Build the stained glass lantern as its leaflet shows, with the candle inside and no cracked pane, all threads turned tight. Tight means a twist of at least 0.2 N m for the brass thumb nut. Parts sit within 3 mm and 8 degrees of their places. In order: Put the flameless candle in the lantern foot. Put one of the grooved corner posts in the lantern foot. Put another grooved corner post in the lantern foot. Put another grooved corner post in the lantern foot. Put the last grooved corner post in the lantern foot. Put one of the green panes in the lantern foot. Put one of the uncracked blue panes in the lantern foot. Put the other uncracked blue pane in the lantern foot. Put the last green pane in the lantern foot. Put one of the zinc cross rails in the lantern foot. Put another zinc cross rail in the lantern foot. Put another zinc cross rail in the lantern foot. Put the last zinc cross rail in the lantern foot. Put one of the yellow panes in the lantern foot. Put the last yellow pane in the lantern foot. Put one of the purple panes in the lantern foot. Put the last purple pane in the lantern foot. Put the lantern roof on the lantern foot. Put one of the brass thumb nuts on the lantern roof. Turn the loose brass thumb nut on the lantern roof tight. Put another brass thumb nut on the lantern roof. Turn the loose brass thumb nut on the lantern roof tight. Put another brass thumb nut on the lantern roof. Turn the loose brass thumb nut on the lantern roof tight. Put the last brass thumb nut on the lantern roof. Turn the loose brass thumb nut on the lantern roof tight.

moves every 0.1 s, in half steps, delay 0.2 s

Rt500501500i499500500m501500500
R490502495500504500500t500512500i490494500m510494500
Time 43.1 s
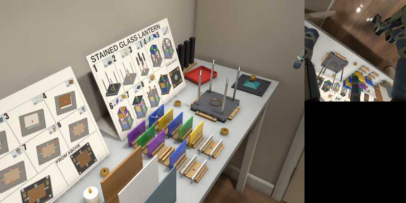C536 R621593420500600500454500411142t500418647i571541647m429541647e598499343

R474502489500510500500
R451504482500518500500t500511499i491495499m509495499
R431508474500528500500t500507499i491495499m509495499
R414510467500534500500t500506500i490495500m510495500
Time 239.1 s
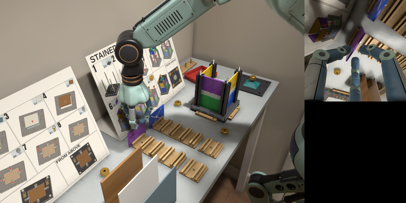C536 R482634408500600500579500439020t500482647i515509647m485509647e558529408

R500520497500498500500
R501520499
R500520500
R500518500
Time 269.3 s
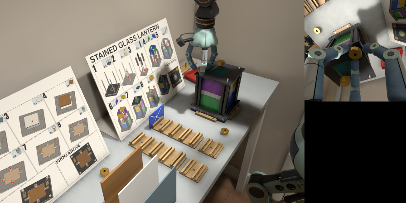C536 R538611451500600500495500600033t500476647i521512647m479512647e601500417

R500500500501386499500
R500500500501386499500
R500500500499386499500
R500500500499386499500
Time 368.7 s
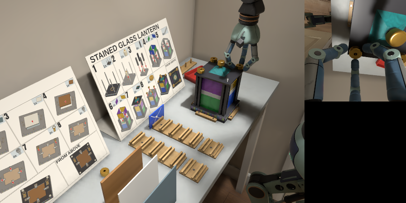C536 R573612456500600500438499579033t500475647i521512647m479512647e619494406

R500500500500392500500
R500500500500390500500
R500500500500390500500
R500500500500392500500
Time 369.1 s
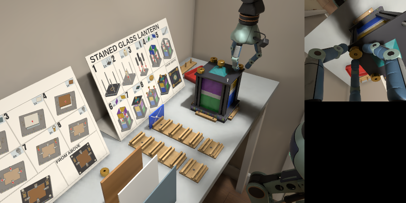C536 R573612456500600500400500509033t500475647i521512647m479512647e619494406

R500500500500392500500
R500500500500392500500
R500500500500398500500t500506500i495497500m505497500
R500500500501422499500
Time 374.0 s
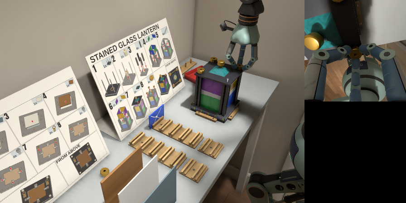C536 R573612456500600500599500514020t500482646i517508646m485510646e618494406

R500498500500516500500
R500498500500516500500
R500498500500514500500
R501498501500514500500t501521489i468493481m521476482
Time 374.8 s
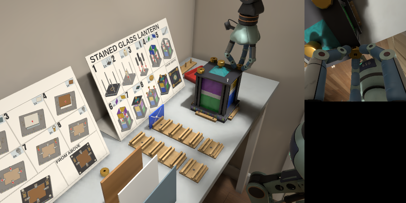C536 R573612456500600500600500493020t500482646i516508646m485509646e618494406

hold
Rt501516492i476491487m519483487
Rt500506498i491498497m506493497
R500498500t500499500i501501500m499500500
Rt500497500i502502500m497501500
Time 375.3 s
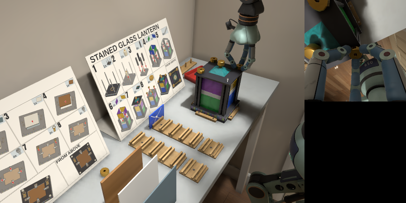C536 R573612456500600500599500488020t500482646i517507646m485510646e618494406

Rt500495499i503503499m495502499
Rt500493500i505505500m493503500
Ri504505500m494502500
Ri503503500
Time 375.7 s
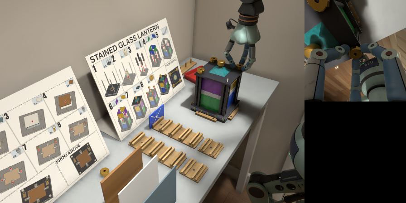C536 R573612456500600500599500487028t500478646i520509646m482512646e618494406

Rt500499500m499500500
hold
hold
R500482500m499500500
R500460500
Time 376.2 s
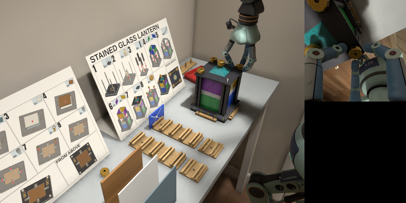C536 R573612456500600500599500487037t500473646i523513646m477513647e618494406

R500442500
R497436497500498500500
R487452485500494500500
R472474472500488500500
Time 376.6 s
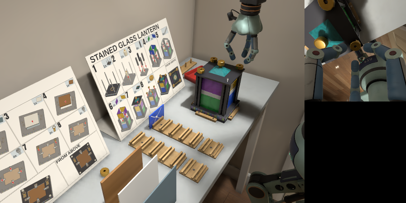C536 R573602455500600500599500487038t500473646i523513646m476513647e622494402

R454500455500480500500
R441520440499474499500
R431530433499470499500
R426532430499468501500
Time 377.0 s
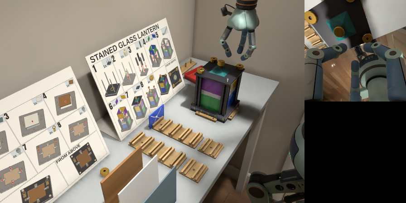C536 R565598448500600500600500499038t500473646i523513646m476513647e626493401

R423534430499466501500
R420536432499464501500
R420538438497464503500
R417538441497462503500
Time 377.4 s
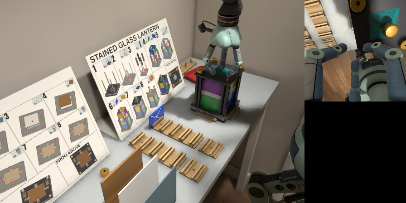C536 R549605432501600501597499524038t500473646i523513646m476513647e618494407

R414540443499460501500
R414540446499460501500
R413540449499460501500
R413540449499460501500
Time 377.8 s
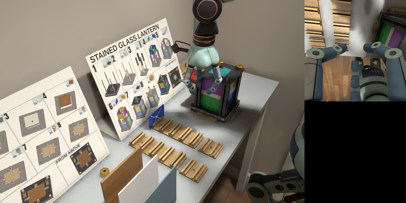C536 R531613419501600501586499551038t500473646i523513646m476513647e602499411

R411542446497458503500
R412542447498458504500
R412542447500460503500
R414542446499460501500
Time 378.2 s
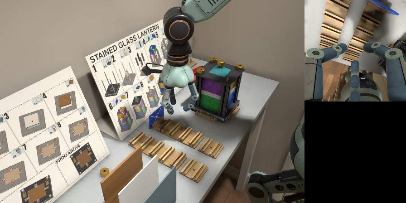C536 R512622408501600500566499575038t500473646i523513646m476513647e583507409

R415542448499458501500
R412542447500458503500
R413540449500460503500
R412542447499458501500
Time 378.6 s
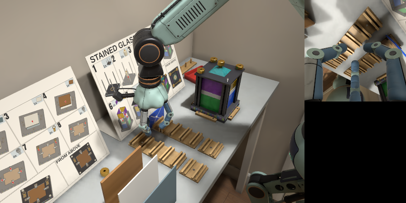C536 R493631396501600500540499592038t500473646i523513646m476513647e566519404

R412542447499460501500
R412542447499460501500
R422538455500462503500
R430534458500466503500
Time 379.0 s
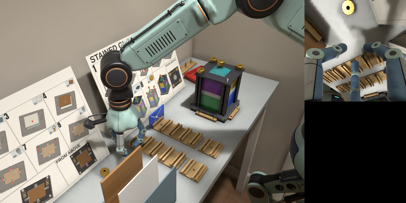C536 R474639384501600500511500599038t500473646i523513646m476513647e552537398

R446526470500476503500
R467518481499484501500
R483510491
R494504497
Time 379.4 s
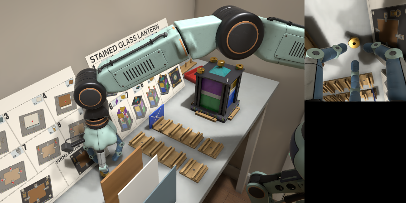C536 R460645376500600500488500599038t500473646i523513646m476513647e543557391

hold
hold
R501512499500506500500
R502522496500510500500
R502526496500508500500
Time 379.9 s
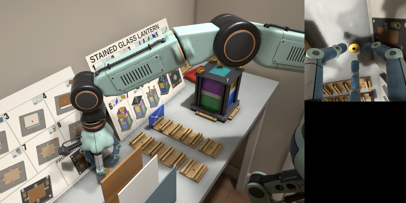C536 R459646375500600500486500599038t500473646i523513646m476513647e541561390

R501524499
R499514501
R499504501
Ri500501500
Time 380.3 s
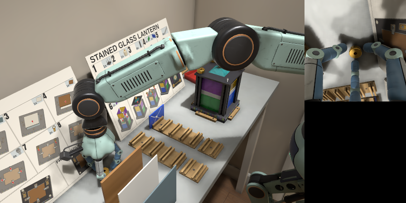C536 R459651375500600500491500600038t500473646i523513646m476513647e541564390

Rt500504500i496498500m504498500
hold
Rt500504500m504498500
Rt500504500i496498500m505498500
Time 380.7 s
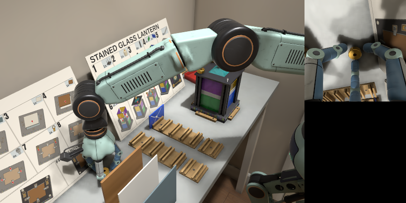C536 R459652375500600500491500600037t500474646i523513646m477513647e541564390

Rt500504500i496498500m504498500
Rt500504500i496498500m504497500
Rt500502500i496498500m505497500
Rt500499500i496498500m500499500
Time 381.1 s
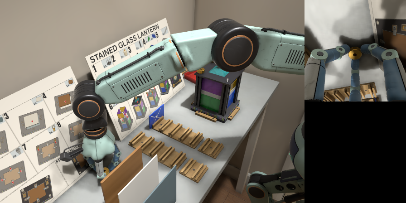C536 R459652375500600500491500600025t500480647i518510646m482511647e541564390

Rt500505498i495497498m506496497
Rt500510496i489494494m512493493
Rt500513494i487493492m515492491
Rt500510496i490494494m512493494
Rt500509496
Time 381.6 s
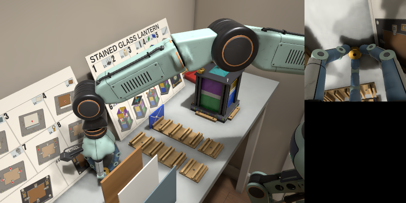C536 R459652375500600500491500600022t500481647i516509647m483509647e541564390

hold
hold
R500484500
R500464500
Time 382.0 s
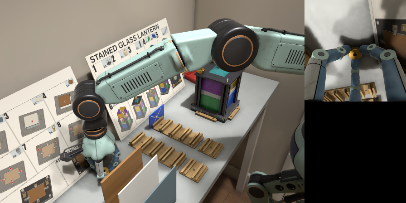C536 R459652375500600500491500600021t500481646i516509646m484510646e541564390

R500440500
R504426502500498500500
R514422509500484500500
R529430517500468500500
